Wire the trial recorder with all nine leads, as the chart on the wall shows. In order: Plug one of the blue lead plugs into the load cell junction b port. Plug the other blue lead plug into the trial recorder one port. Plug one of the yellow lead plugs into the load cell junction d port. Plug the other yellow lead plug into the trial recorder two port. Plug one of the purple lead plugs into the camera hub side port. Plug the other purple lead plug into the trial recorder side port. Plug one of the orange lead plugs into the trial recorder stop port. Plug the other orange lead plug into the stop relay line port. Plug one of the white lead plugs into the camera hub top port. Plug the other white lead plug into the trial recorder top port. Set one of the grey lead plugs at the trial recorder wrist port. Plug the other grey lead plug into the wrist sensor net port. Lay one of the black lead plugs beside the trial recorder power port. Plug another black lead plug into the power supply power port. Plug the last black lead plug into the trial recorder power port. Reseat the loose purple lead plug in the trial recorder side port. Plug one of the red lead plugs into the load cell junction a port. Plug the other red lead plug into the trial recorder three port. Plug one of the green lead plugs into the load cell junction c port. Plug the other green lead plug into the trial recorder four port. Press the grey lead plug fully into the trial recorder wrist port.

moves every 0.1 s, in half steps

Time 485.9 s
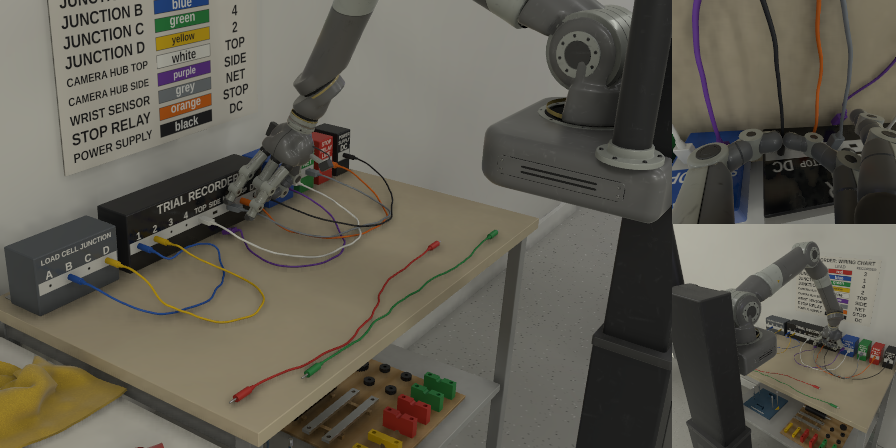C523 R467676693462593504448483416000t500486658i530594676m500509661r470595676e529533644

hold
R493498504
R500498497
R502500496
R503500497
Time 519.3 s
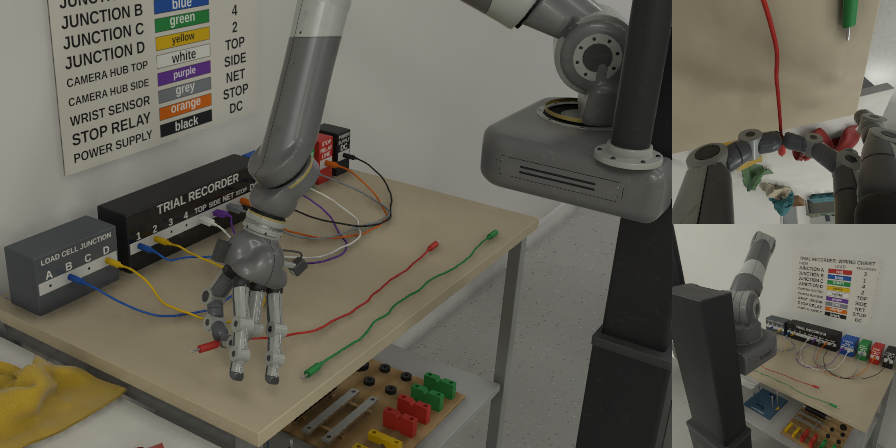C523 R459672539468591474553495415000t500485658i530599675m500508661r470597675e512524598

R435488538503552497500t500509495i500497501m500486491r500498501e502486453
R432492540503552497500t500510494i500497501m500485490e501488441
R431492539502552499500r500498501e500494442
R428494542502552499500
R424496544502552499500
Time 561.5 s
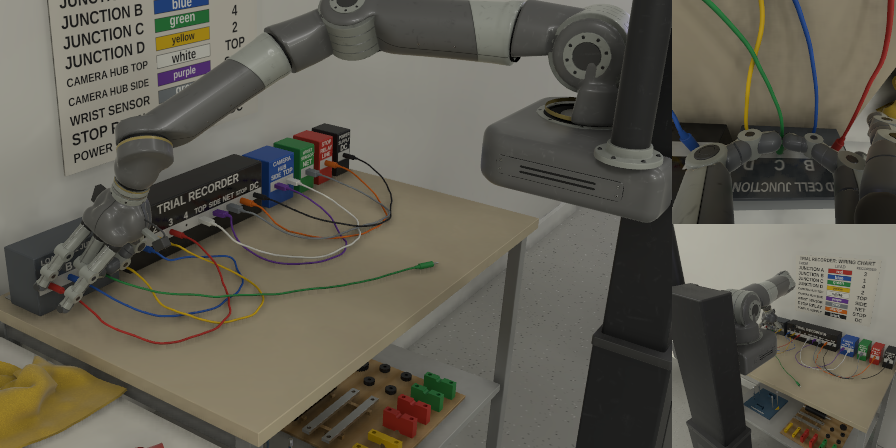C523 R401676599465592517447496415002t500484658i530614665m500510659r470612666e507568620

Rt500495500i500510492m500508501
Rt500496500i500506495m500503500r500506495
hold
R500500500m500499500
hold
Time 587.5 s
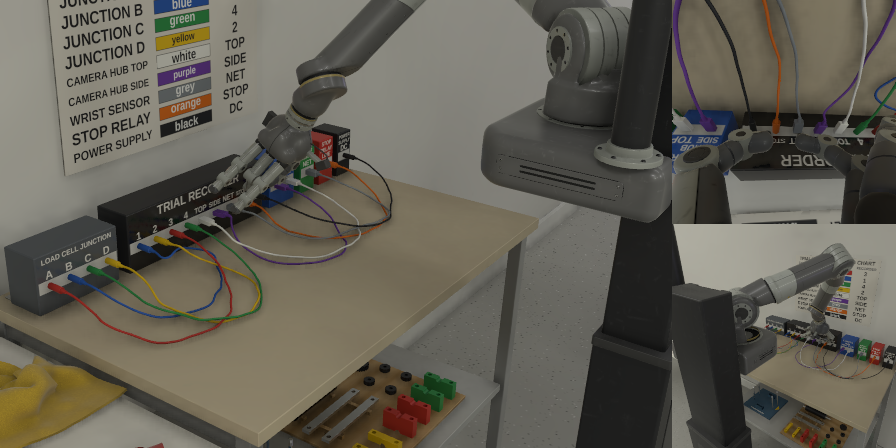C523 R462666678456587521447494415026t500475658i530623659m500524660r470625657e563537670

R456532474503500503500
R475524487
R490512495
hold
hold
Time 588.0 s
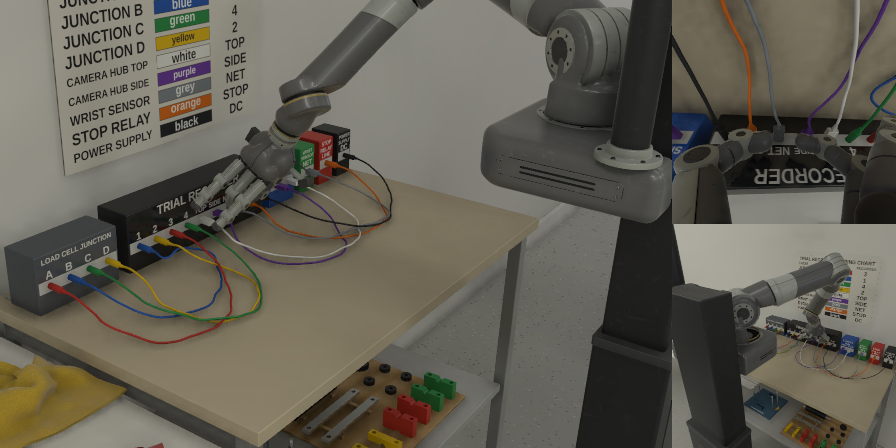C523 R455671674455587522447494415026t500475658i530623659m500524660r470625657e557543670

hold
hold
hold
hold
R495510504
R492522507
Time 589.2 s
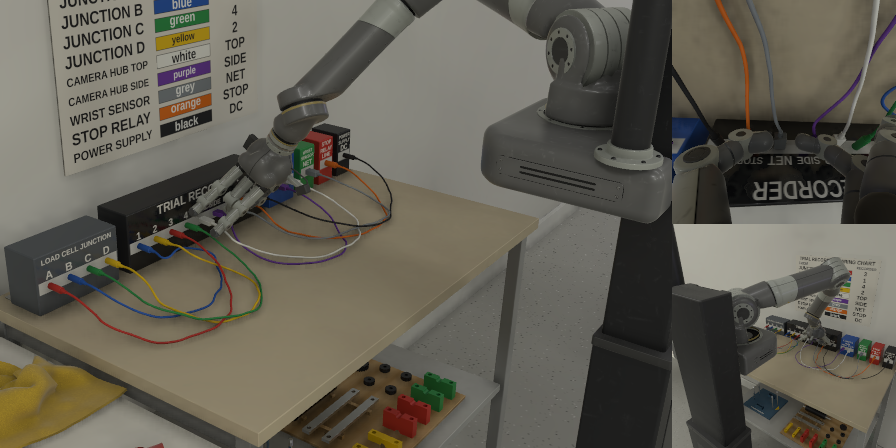C523 R454676676454586521448494415026t500475657i530623659m500524660r470625657e556548671

hold
hold
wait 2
R501506502t500504501m500496500
Rt500505501
Rm500495500
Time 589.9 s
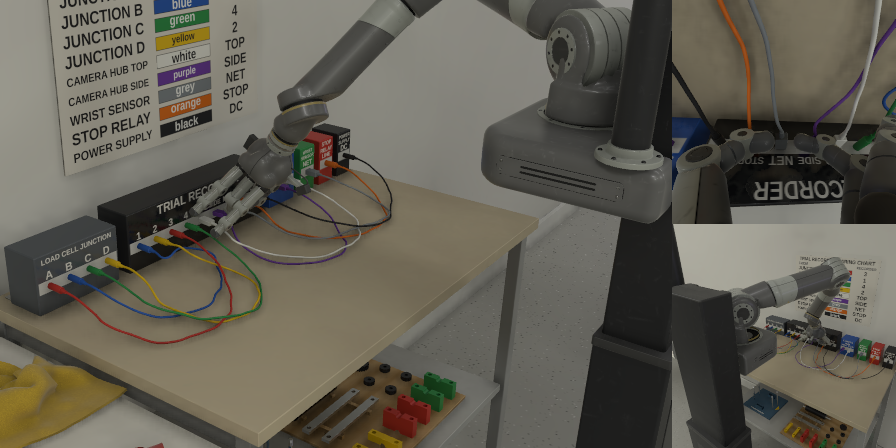C523 R454676676455586522448494415021t500477658i530623659m500521660r470625657e556547670

Rt500504500m500495500
Rt500503500m500495500
Rt500503500m500495500
Rt500504500m500495500
Rt500504500m500495500
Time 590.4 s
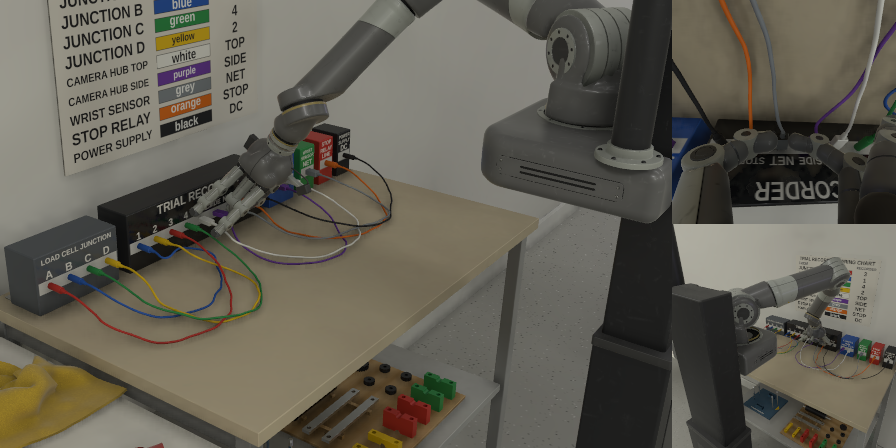C523 R454676676455586522448495415011t500480658i530623659m500514660r470625657e556547671

Rt500505500m500500501
Rt500502500m500501500
Rt500504498i500500499m500494497r500499501
Rt500507496i500497503m500488494r500495504
Rt500509494i500493506m500484491r500491507
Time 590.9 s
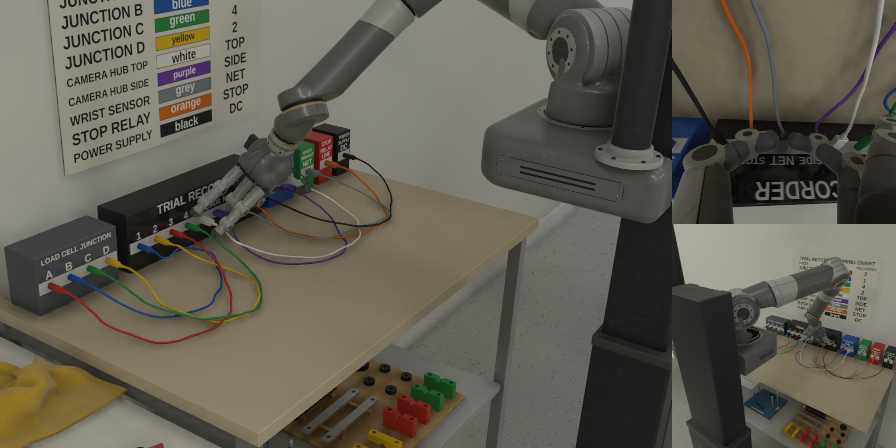C523 R454676676455586522448495415009t500482659i530620661m500514661r470621660e556547671

Ri500492506m500484491r500492506
Ri500491507r500492506
Ri500493505r500492505
Ri500493504r500492505
Ri500496502r500492505
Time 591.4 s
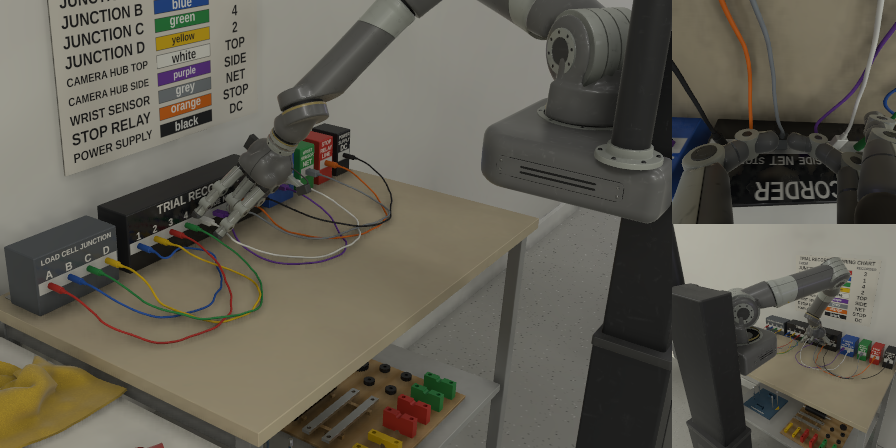C523 R454676676455586522448495415009t500481658i530609669m500514661r470609668e556547670

Ri500495503r500492505
Ri500493504r500492505
Ri500493504r500491504
hold
Ri500496502r500495502
hold
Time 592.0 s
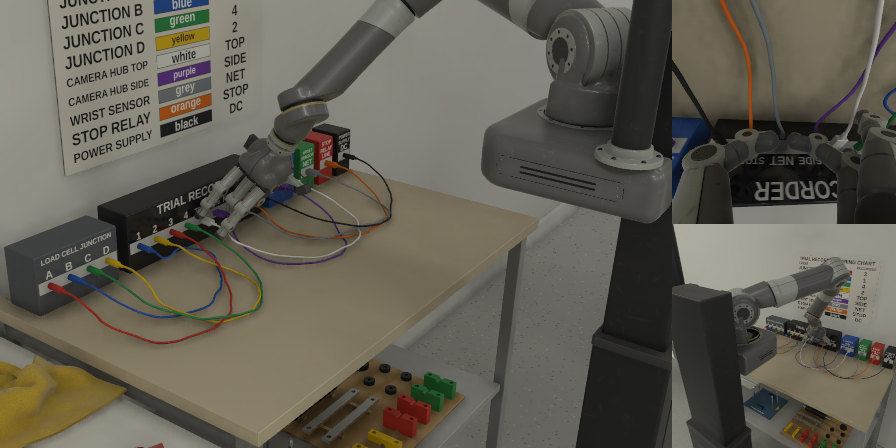C523 R454676676455586522448495415009t500481658i530599675m500514661r470596675e556547670

hold
R496504501t500514492m500478486r500501500
R490504504498498501500t500516490i500498500m500475483r500501500
R487502506t500517490m500474483r500499500
R484502509498496501500i500498501
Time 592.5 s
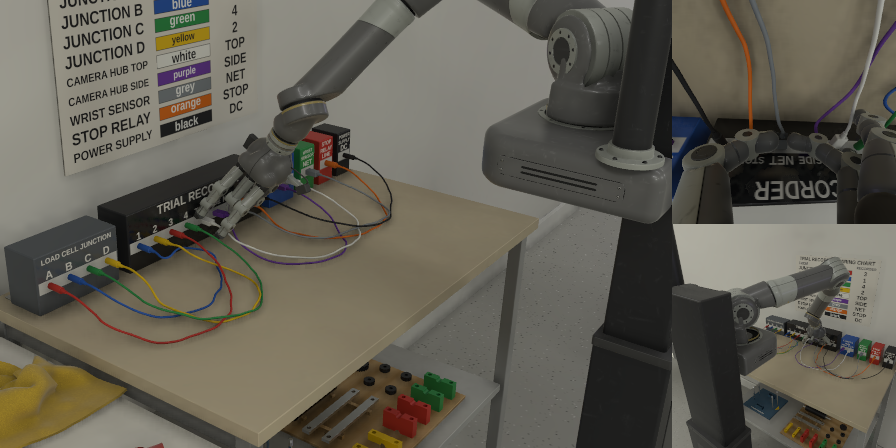C523 R454676677455587522448494415009t500482658i530596675m500514661r470595676e556548670

R481502511i500498501
R479502513
R479502513
hold
R481504511
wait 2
R478504514
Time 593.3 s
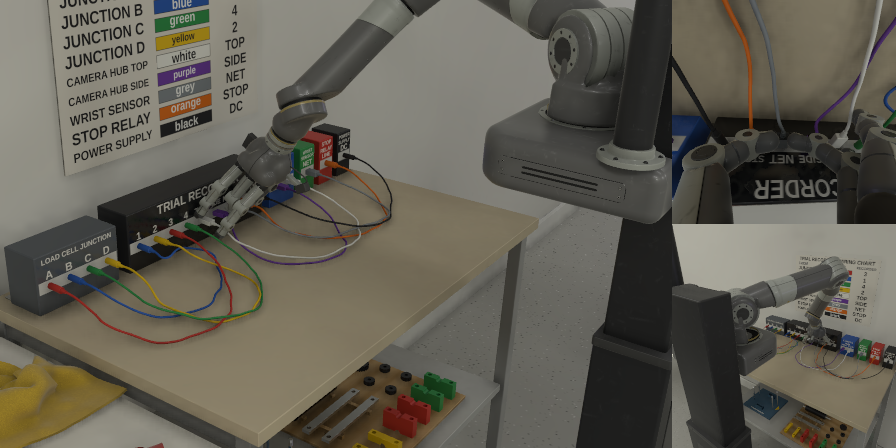C523 R454675677455587522449494414009t500482658i530595676m500514661r470594676e555547670

R476504515
hold
hold
R488506505
R499506498
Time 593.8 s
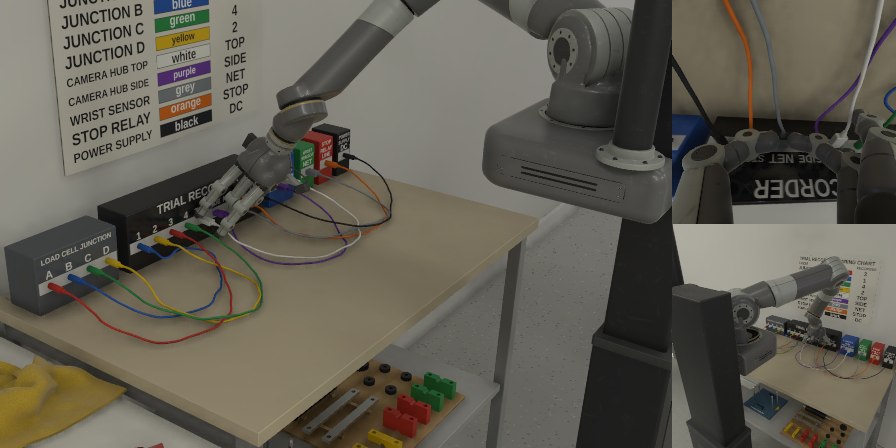C523 R453675677454586522449495414009t500482658i530595676m500514661r470594676e555547670

R502506496498498501500
R502506496
hold
hold
hold
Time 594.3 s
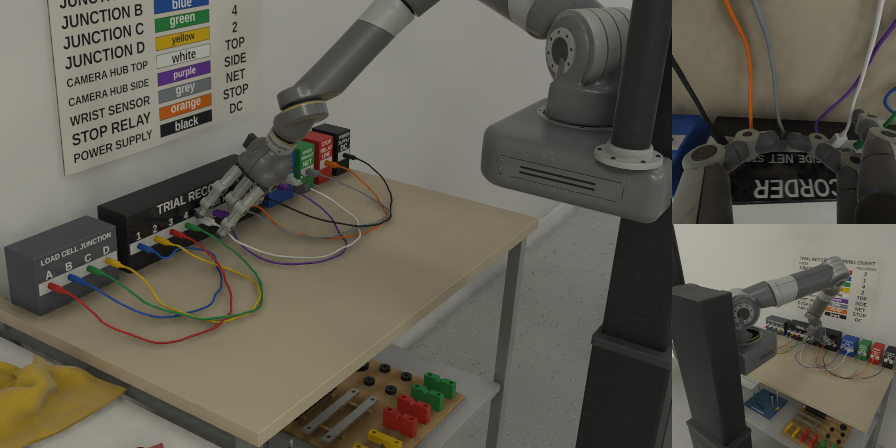C523 R454675677454586522449495414009t500482658i530595676m500514661r470594676e556547670

hold
hold
R499506498
R496506501t500517490m500473482r500500501
Rt500512493i500507496m500480487r500504498
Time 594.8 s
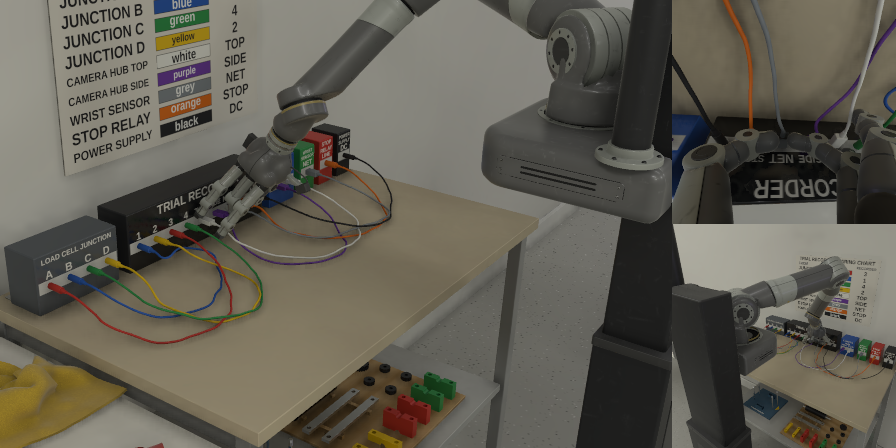C523 R454675677454586522449495414009t500482658i530595676m500514661r470595676e555547670

Rt500503497i500517491m500494494r500513493
R497506500t500497500i500523487m500505499r500522487
Rt500495500i500520487m500507499r500523486
R497506500i500514489m500507500r500517488
Rt500495501i500508493m500504500r500510492
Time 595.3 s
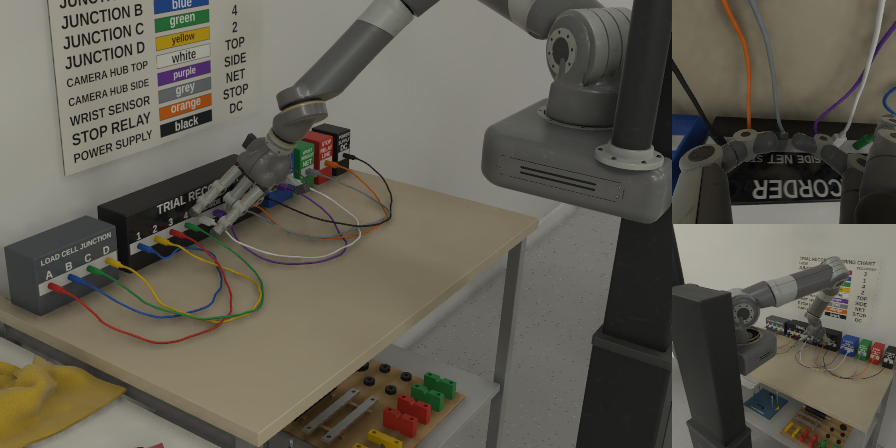C523 R453675676454586522449495414017t500480657i530622660m500520660r470622660e555547670

Rt500495501i500505495m500501500
Ri500506494r500504496
R500504503t500495502i500506495m500499500r500502498
R507496499i500505495r500502498
R516482494i500504495r500503497
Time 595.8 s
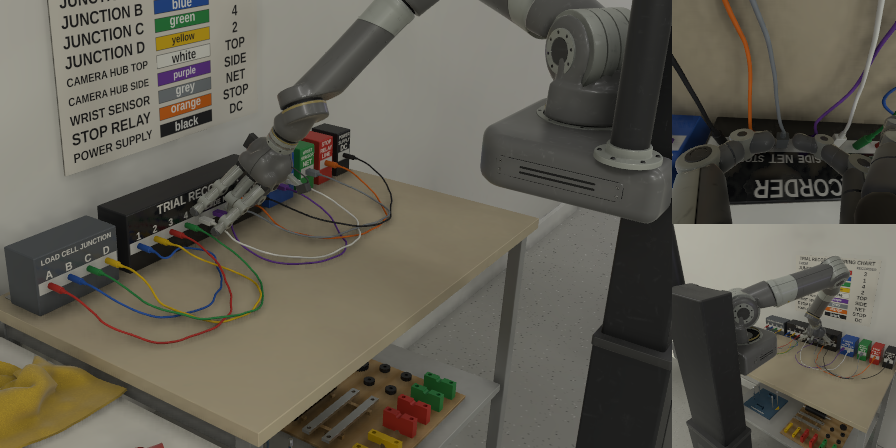C523 R454675676454586522449495414021t500476658i530625657m500520660r470622659e556547670

R536462498t500499501i500500499
R557446511499500498500t500502500i500500501
R573446527497500497500e562436502
R579452540495500494500r500504496e564436498
R582458548493502492500
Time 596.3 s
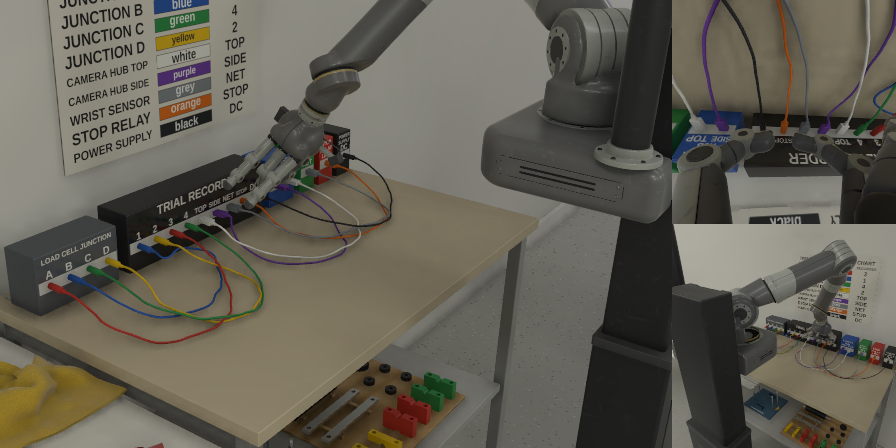C523 R472662683456588519449494414020t500477658i530625656m500520660r470622659e570532671

R583460553493502492500t500501500
R584464554495500494500
R584466557495500494500e568468496
R584468560493502492500e585488506
R582470558493502492500e590502509
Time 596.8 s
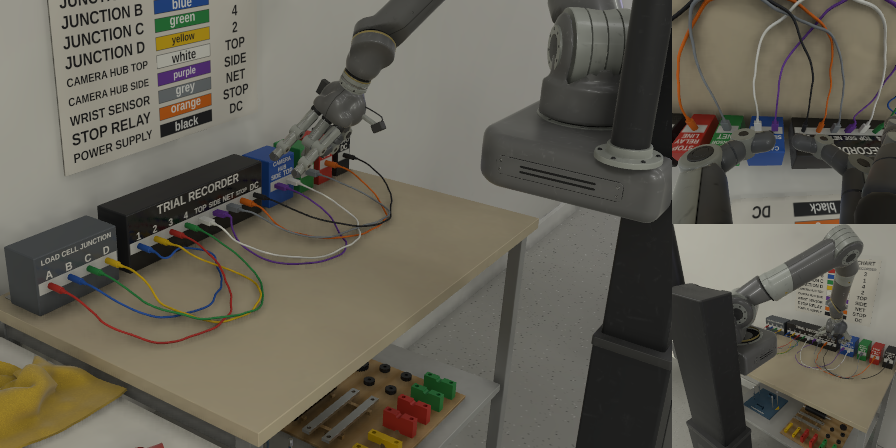C523 R494652698462591516448493415019t500477658i530625657m500520660r470622659e588521669

R582470558493502492500e592508508
R584470560495500491500e586510505
R582472561495500494500
R581474560495502494500
R582472561493502492500
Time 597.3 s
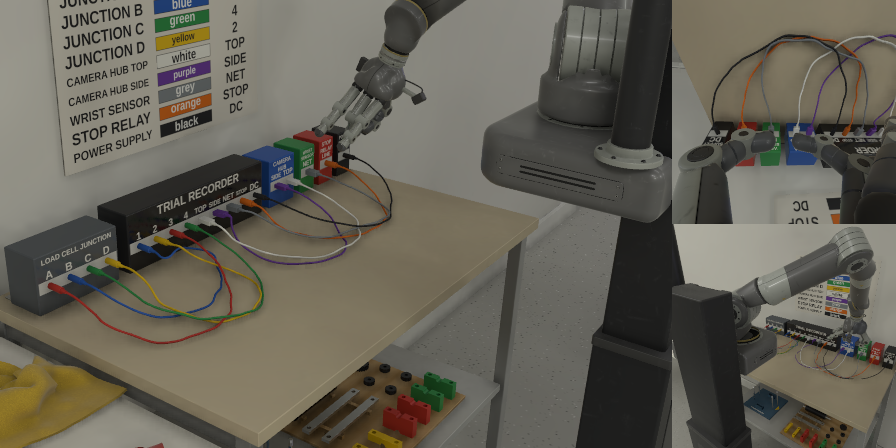C523 R517644714468594512446492416019t500477658i530625657m500520660r470622659e610523670

R581474560493502492500
R581474560495502494500
R584476560495502494500e543512495
R584474560495500491500e536512496
R582476558495500491500e527512498
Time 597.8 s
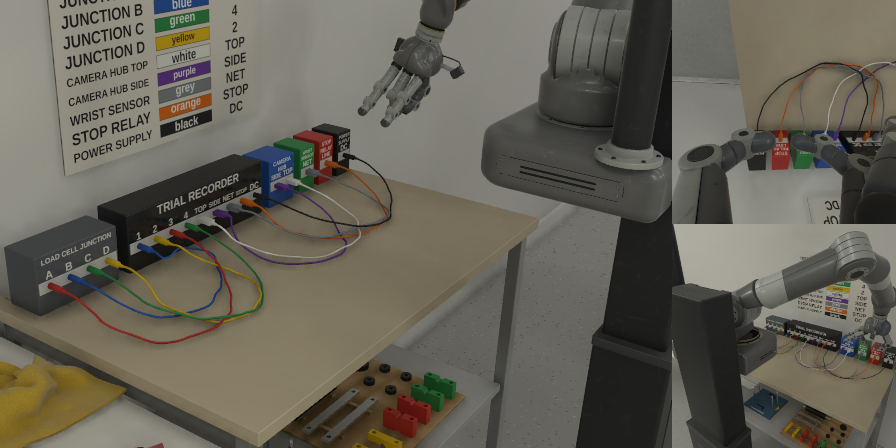C523 R540637731474596507445491417019t500477658i530625657m500520660r470622659e623525668

R582476558493502492500
R584478557493502492500
R583478553496502493500
R577480547496502493500
R560486530
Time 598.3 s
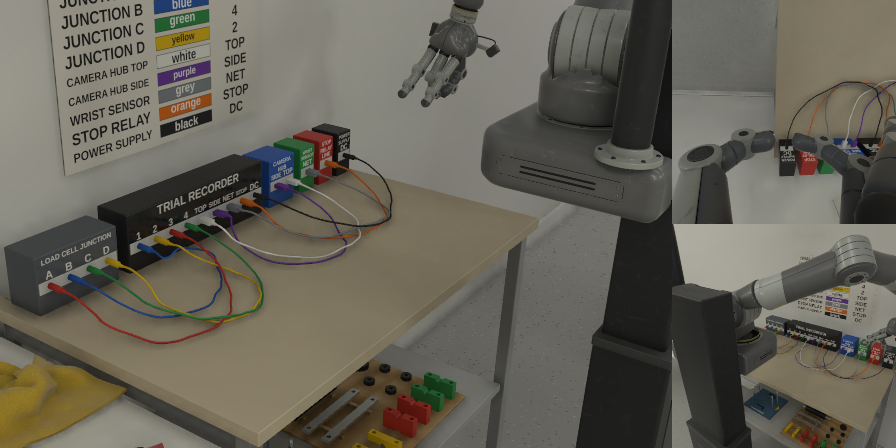C523 R561631744479598503444490418019t500477658i530625657m500520660r470622659e628527667

R540492516
R521496506499500498500
hold
hold
hold
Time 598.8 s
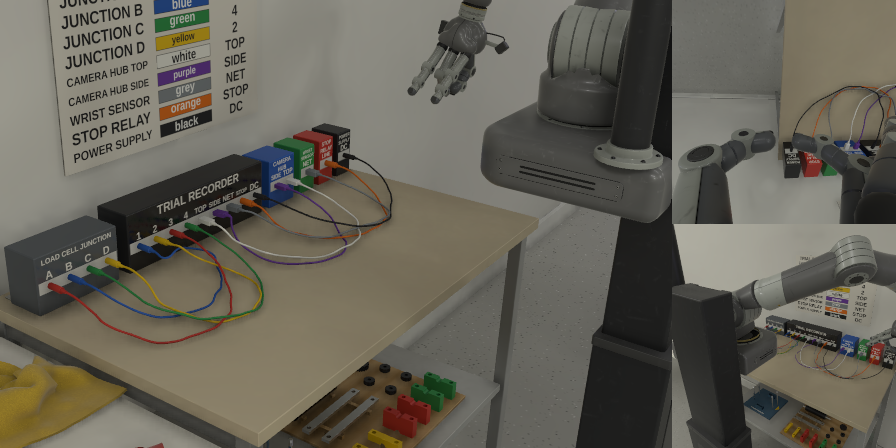C523 R566630746480598501444490418019t500477658i530625657m500520660r470622659e629527667

hold
hold
hold
hold
hold
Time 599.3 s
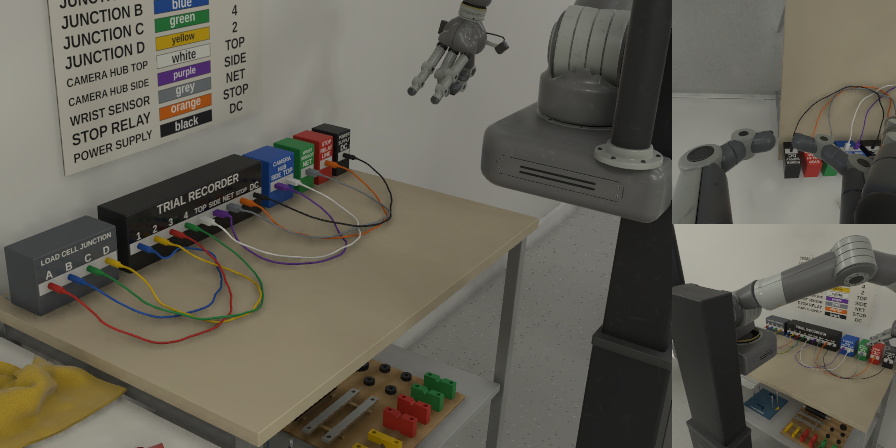C523 R566630746480598502444490418019t500477658i530625657m500520660r470622659e629527667

hold
hold
hold
hold
hold
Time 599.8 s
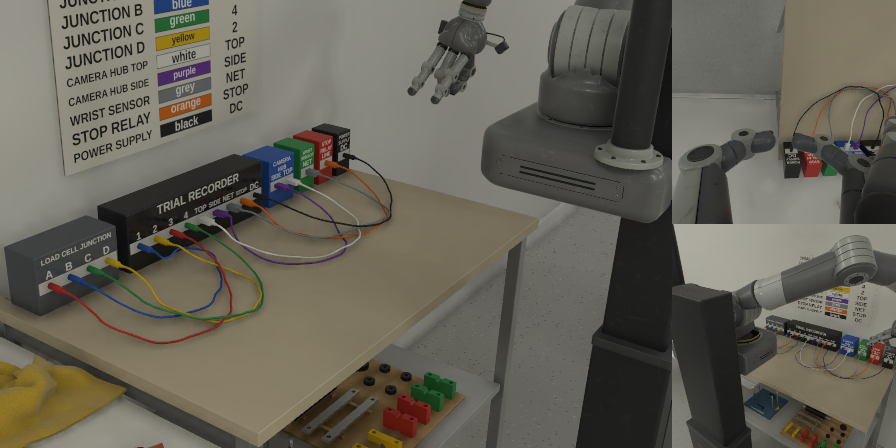C523 R566630746480598502444490418019t500477658i530625657m500520660r470622659e629527667

done
